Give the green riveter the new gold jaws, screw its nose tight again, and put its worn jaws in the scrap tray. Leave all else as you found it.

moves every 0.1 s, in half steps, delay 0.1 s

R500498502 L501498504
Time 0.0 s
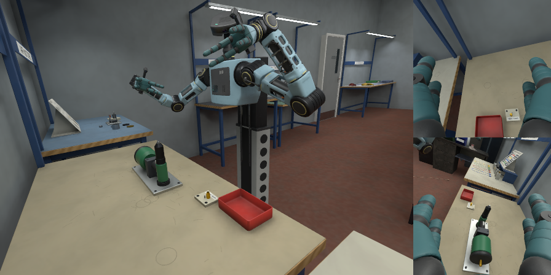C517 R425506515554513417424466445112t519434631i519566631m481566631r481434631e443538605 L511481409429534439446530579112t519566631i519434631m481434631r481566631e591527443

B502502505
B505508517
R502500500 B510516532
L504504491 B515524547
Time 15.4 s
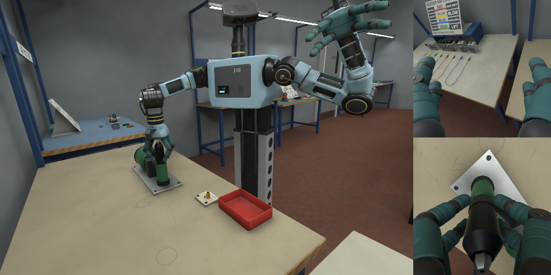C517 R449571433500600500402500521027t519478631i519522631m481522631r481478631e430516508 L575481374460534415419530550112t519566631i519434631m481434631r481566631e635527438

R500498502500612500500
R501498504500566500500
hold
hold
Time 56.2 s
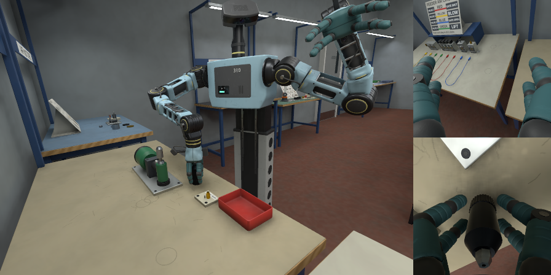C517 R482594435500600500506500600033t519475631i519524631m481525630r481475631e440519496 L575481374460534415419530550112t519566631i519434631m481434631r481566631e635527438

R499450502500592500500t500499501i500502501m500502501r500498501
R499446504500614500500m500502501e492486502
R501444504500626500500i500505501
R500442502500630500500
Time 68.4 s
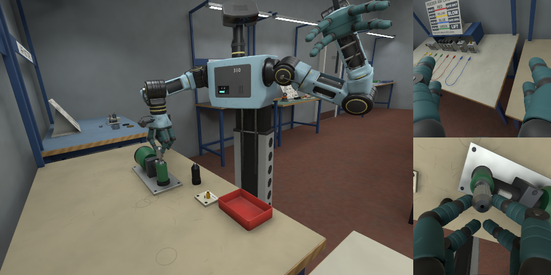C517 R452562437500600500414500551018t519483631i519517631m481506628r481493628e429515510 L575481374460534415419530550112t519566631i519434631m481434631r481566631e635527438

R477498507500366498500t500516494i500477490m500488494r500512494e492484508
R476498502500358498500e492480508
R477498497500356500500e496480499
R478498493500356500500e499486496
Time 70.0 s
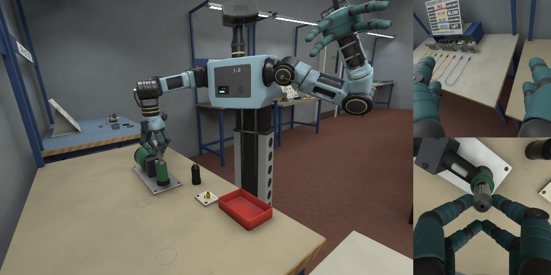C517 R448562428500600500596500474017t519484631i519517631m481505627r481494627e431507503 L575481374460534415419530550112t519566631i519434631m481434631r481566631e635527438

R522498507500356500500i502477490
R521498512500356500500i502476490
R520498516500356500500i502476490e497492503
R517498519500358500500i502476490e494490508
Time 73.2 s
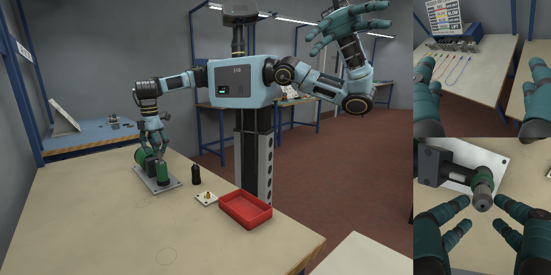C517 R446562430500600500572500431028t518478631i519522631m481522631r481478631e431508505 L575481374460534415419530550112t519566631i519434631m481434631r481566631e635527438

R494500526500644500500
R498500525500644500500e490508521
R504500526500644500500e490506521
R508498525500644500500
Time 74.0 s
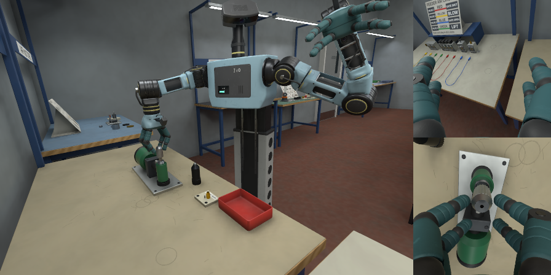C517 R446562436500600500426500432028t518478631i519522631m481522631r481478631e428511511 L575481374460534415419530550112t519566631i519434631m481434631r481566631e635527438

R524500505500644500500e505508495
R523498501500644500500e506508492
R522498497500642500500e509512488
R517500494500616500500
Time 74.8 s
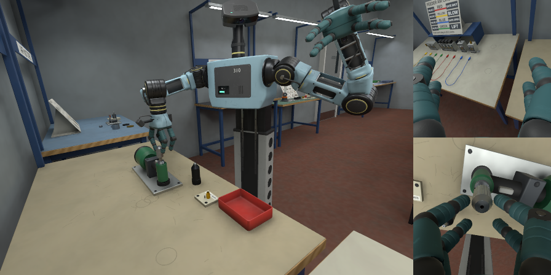C517 R452562436500600501428500569028t518478631i519522631m481522631r481478631e429515509 L575481374460534415419530550112t519566631i519434631m481434631r481566631e635527438

hold
R501500504500498500500t500505500i500495500m500496500r500504500
hold
R499500504500496500500t500505500i500495500m500496500r500504500
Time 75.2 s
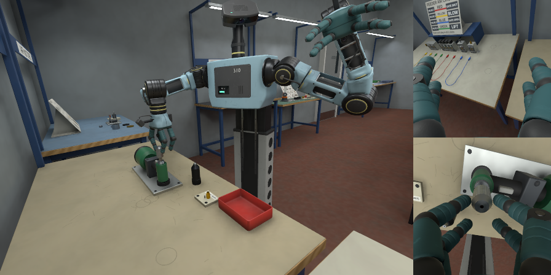C517 R452562436500600500428500569024t518480631i519520631m481521631r481480631e429515509 L575481374460534415419530550112t519566631i519434631m481434631r481566631e635527438

R499498504500496500500t501500500i500499500m500496500r500504500
R499498504500494500500m500496500r500504500
R497498505500488500500m500496500r500504500
R495500505498472500500t500504499i500495499m500497499r500503499
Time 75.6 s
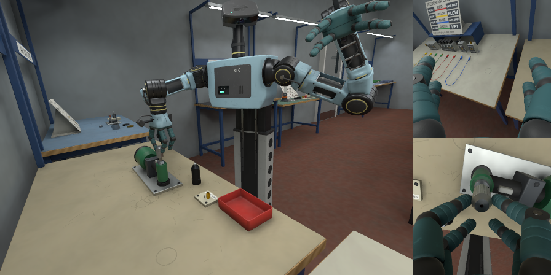C517 R452562437500600501426500567022t519480631i519519631m481516631r481484631e429515509 L575481374460534415419530550112t519566631i519434631m481434631r481566631e635527438

R493500506498450500500t500510497i500486495m500490496r500510496
R488498509500416500500t500515494i500479491m500483492r500517492
R482498510500386500500t500515494i500477490m500482492r500518492
R477498507500366498500t500515494i500476490e492482508
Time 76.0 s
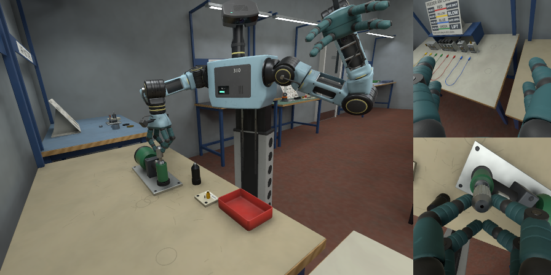C517 R451562437500600500407500537018t519483631i519517631m481506627r481494627e429514510 L575481374460534415419530550112t519566631i519434631m481434631r481566631e635527438

R476498503500358498500
R477498497500356500500
R480498492500356500500t499515494
R481498488500356500500
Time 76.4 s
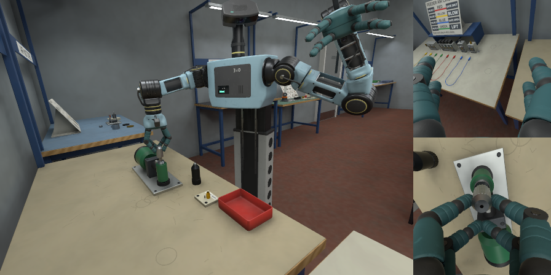C517 R447562437500600500411500454017t519483631i519517631m481506627r481495627e428512511 L575481374460534415419530550112t519566631i519434631m481434631r481566631e635527438

R484498485500356500500e505486485
R490498482498356499500e505484485
R494498481498356499500e508488480
R497498480500356498500e510488479
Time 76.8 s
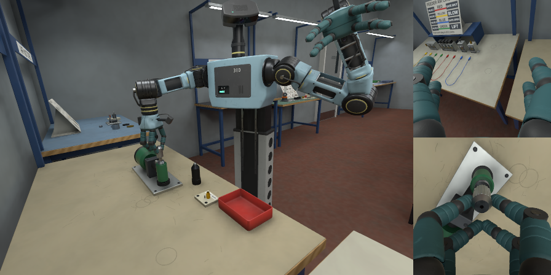C517 R445562434500600500478500402017t518483631i519517631m481506627r481495627e428510509 L575481374460534415419530550112t519566631i519434631m481434631r481566631e635527438

R504498481500356500500e512490479
R508498482500356500500e512488479
R513498485498356500500
R518498488498356500500
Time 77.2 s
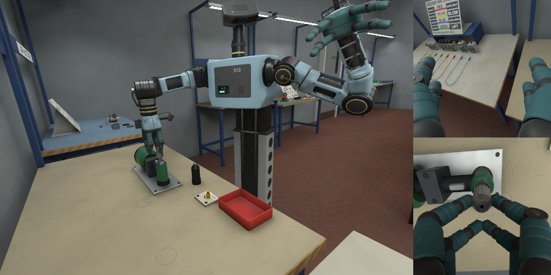C517 R445562430500600501560500420017t518483631i519517631m481506627r481495627e430508506 L575481374460534415419530550112t519566631i519434631m481434631r481566631e635527438

R519498492498356500500
R521498495500356500500
R523498501500356500500e504494493
R522498507500356500500e501490496
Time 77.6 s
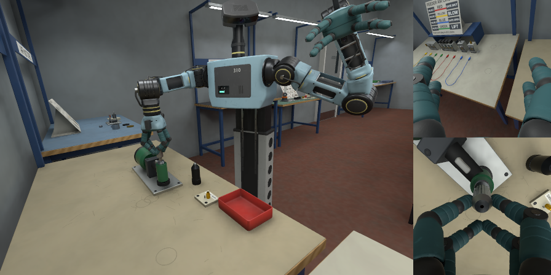C517 R449562428500600500600500495017t518483631i519517631m481506627r481495627e431507503 L575481374460534415419530550112t519566631i519434631m481434631r481566631e635527438

R521498512500356500500e498488500
R518498516500356500500
R515498519500356498500
R511498522500356498500
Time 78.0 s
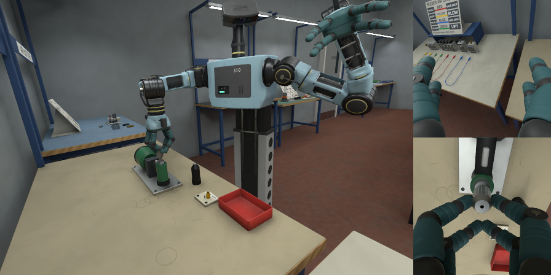C517 R452562429500600500576500565017t518483630i519517631m481506627r481495627e431506503 L575481374460534415419530550112t519566631i519434631m481434631r481566631e635527438

R507498523500364500500
R504498518500404500500
hold
R501498506500484500500
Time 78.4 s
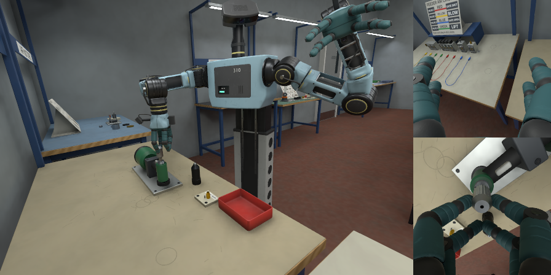C517 R454562433500600500507500600017t518483631i519517631m481506627r481495627e430506505 L575481374460534415419530550112t519566631i519434631m481434631r481566631e635527438

Ri499476488
hold
Rt500511496i499482492m500492496r500508496
R500498502500502500500t500504499i500494498m500497499r500503499
R500498502500504500500t500499500i500501500m500501500r500499500
R500498502500508500500t500497500i500503500m500503500r500497500
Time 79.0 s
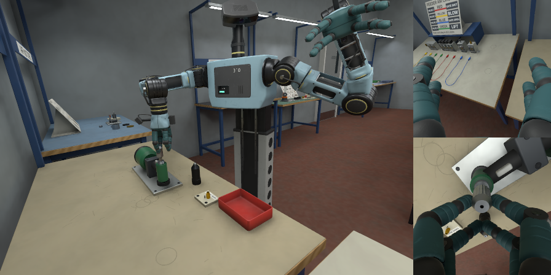C517 R454562433500600500500500600018t518483631i519517631m481506627r481494627e430506506 L575481374460534415419530550112t519566631i519434631m481434631r481566631e635527438

R500498500500514500500t500495500i500505500m500505500r500495500
R500500498500530500500t500495500i500505500m500510502r500489502e503498495
R497500495498554500500t500498500i500503500m500511503r500488503
R493500489498588500500i500501500m500510503r500490503
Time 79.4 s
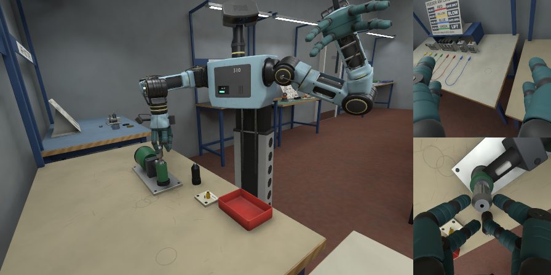C517 R454561433500600501506499600026t518479631i519521631m481510628r481490628e430506505 L575481374460534415419530550112t519566631i519434631m481434631r481566631e635527438

R491500486500616500500e509500486
R488498484500634500500m500504501r500496501
R485498487500642500500
R481498490500644500500
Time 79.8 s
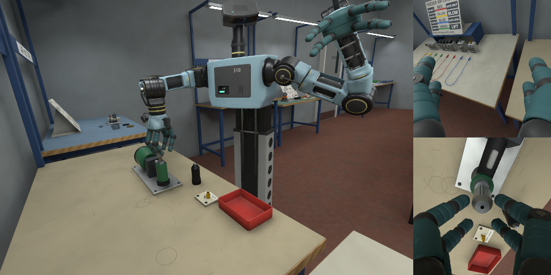C517 R452562430500600501565499576029t518477631i519523631m481521631r481479631e431506503 L575481374460534415419530550112t519566631i519434631m481434631r481566631e635527438

R478500495500644500500
R476500502500642502500e500500500
R477500505500642502500
R478498511500644502500
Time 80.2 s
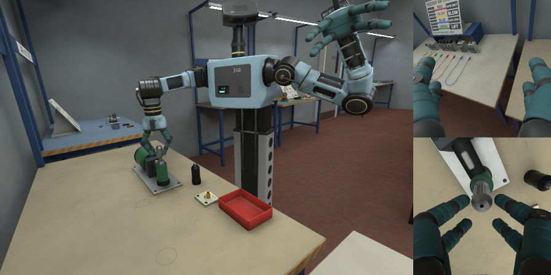C517 R449562428500600500600500499029t518477631i519523631m481522631r481478631e432507503 L575481374460534415419530550112t519566631i519434631m481434631r481566631e635527438

R479498515500644500500
R484498518500644500500e490506519
R487500522500642500500e488504521
R491498525500642500500e488506521
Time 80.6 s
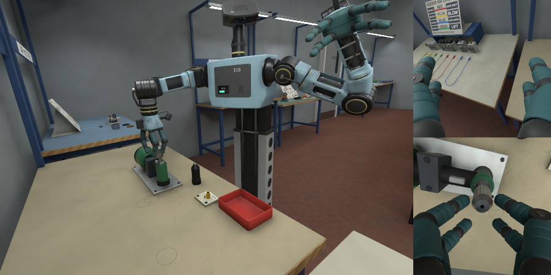C517 R445562430500600501564500423029t518477631i519523631m481522631r481478631e430508505 L575481374460534415419530550112t519566631i519434631m481434631r481566631e635527438

R496498526500642500500e490508519
R500498527500644500500e491508516
R506500525500644500500
R511500522500644500500
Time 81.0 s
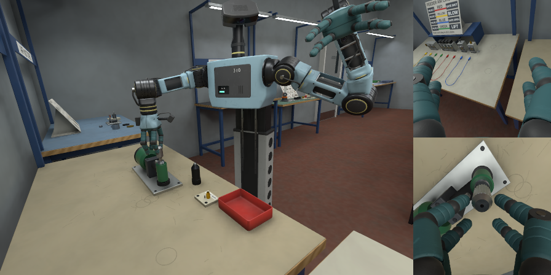C517 R444561433500600500494500400029t518477631i519523631m481522631r481478631e428509509 L575481374460534415419530550112t519566631i519434631m481434631r481566631e635527438

R515500519500644500500
R518500516500644500500e498510509
R520498514500644500500
R523498509500642500500
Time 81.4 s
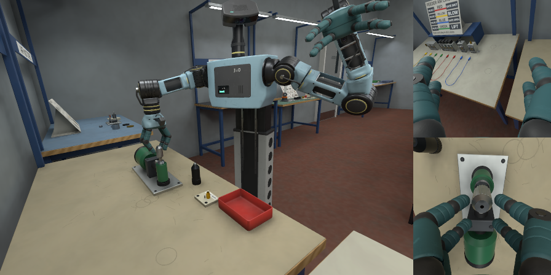C517 R447562437500600500414500450029t518477631i519523631m481522631r481478631e428511511 L575481374460534415419530550112t519566631i519434631m481434631r481566631e635527438

R523500503500642500500
R522500497500642500500e509512488
R519500494500636500500e510508483
R513500495500596500500
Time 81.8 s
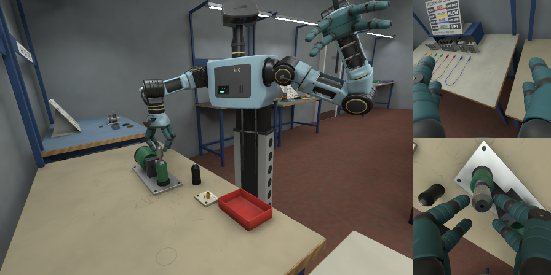C517 R451561437500600500406500533029t518477631i519523631m481522631r481478631e428514510 L575481374460534415419530550112t519566631i519434631m481434631r481566631e635527438

R508500498500550500500
hold
hold
hold
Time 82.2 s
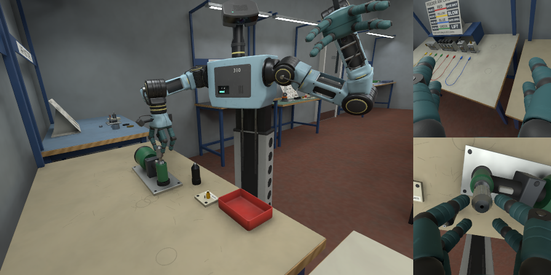C517 R452562436500600500428500569029t518477631i519523631m481522631r481478631e429514509 L575481374460534415419530550112t519566631i519434631m481434631r481566631e635527438

R499498504500498500500t500505500i500494500m500495500r500505500
R499498504500496500500t500510500
Rt500504500i500494500m500495500r500505500
R499498502500496500500t500499500i500494500m500495500r500505500
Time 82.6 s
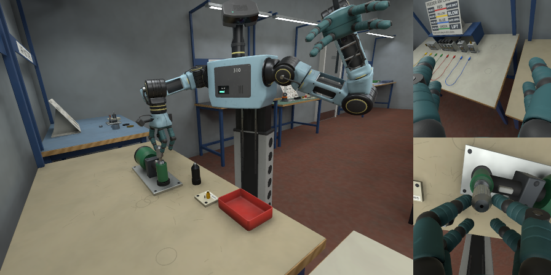C517 R452561436500600500427500568021t518482632i519519631m481518631r481481631e429514509 L575481374460534415419530550112t519566631i519434631m481434631r481566631e635527438

R499500504500494500500t500504499i500495499m500497499r500504499
R499500504500490500500t500511497i500487495m500489496r500511496
R497500505500472500500t500516494i500480491m500482492r500518492
R494498508500450500500t500517493i500477489m500482491r500518491
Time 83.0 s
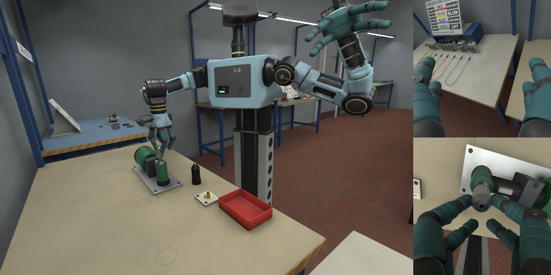C517 R452562437500600500424500565019t518482631i519517632m481510629r481490629e429514509 L575481374460534415419530550112t519566631i519434631m481434631r481566631e635527438

R486498509500416498500t500514495i500480492m500491496r500508496
R481498508500386498500t500512496i500482493m500495498r500505498
R477498505500366500500t500513495i500480491m500493497r500507497
R476498502498358500500t500515494i500478490m500491495r500509495e493482506
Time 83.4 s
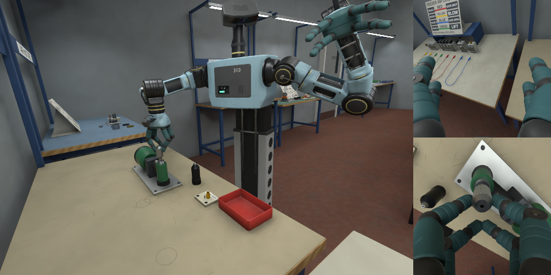C517 R450561438500600501402500518018t518483631i519517631m481506627r481494627e428513510 L575481374460534415419530550112t519566631i519434631m481434631r481566631e635527438

R477498497500356500500i500477489m500490494r500510494e495480503
R478498493500356498500e498484499
R481498488500356500500m500490495r500510495e502488491
R486498485500356500500e505488487
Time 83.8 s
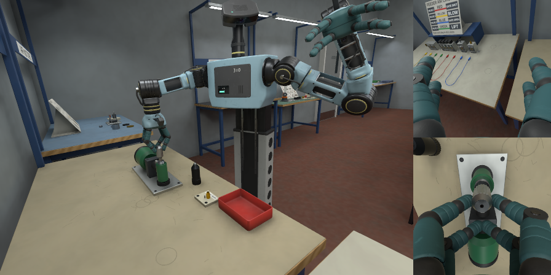C517 R446561437500600501423501436018t518483631i519517631m481506627r481494627e427511511 L575481374460534415419530550112t519566631i519434631m481434631r481566631e635527438

R490498482498356500500e506488482
R495498479500356498500e510490479
R499498480500356498500e510492481
R506498480500356500500e512490479
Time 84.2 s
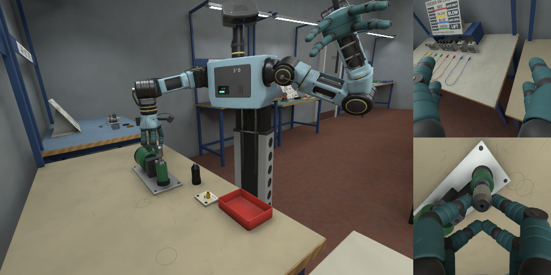C517 R444561433500600501499501400018t518483631i519517631m481506627r481494627e428509508 L575481374460534415419530550112t519566631i519434631m481434631r481566631e635527438

R510498481498356500500e511488477
R515498484498356500500
R518498488498356500500
R521498491500356500500
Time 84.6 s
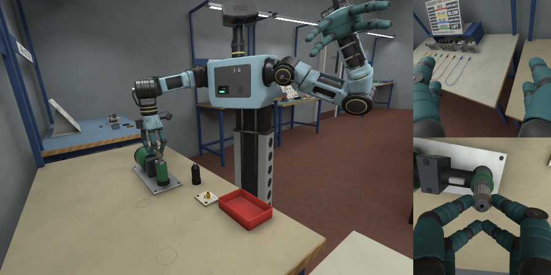C517 R446561429500600500576500435018t518483631i519517631m481506627r481494627e430507505 L575481374460534415419530550112t519566631i519434631m481434631r481566631e635527438

R522498497500356500500
R523498503500356500500
R522498507500356498500e501490496
R521498512500356498500
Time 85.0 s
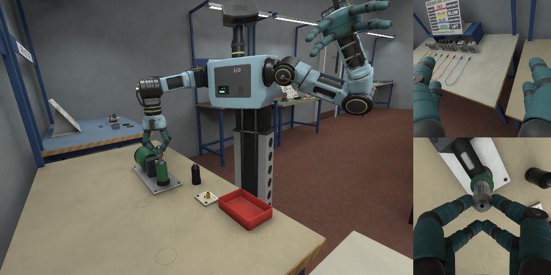C517 R450561428500600500599500517018t518483631i519517631m481506627r481494627e432507503 L575481374460534415419530550112t519566631i519434631m481434631r481566631e635527438

R518498516500356500500
R515498521500356500500
R512498524500356500500
R507498523500364498500e492494510
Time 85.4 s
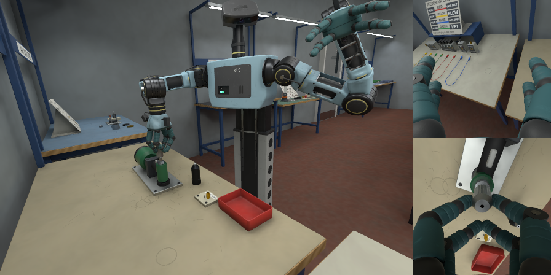C517 R453561431500600500550500586018t518483631i519517631m481506627r481494627e431506504 L575481374460534415419530550112t519566631i519434631m481434631r481566631e635527438

R502498518500406498500
R500498510500452500500
hold
hold
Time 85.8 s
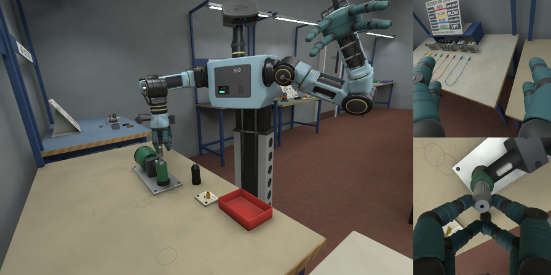C517 R454561433500600500501500600018t518483631i519517631m481506627r481494627e429505506 L575481374460534415419530550112t519566631i519434631m481434631r481566631e635527438

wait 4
R499498502
hold
hold
Rt500508498i500488496m500495498r500505498
R499498502500502500500t500499500i500499500m500499500r500499500
R499498502500506500500t500498500i500502500m500502500r500498500
R498498500500514500500t500496500i500504500m500504500r500496500
